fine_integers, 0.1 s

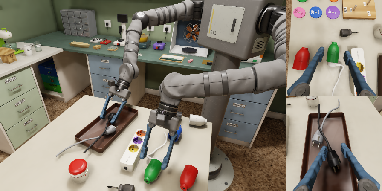R 736 -65 793, 63 28 -73, 53 -84 13, 44. L 706 277 840, 42 23 -88, 47 -88 0, 64. Camera 956 603 1345, -45 -72 -53, -85 53 1
73552,-6470,79325,-27168,-8576,-11219,4379,70592,27657,83988,-28462,-7059,-7286,6447

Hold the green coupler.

72757,-6803,81625,-27178,-8565,-11228,4378,71060,27832,82088,-28413,-7178,-7274,6447
